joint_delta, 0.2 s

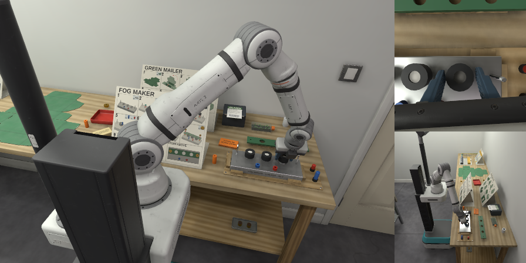R joints 60 46 102 46 30 -105, 419 -464 63, 40 3 -92, 8 -100 1, 49. Torso joints 588. Base. Camera -433 -248 734, 81 15 -57, 20 -98 3

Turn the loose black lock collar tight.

R480520431294582514500 B500500500
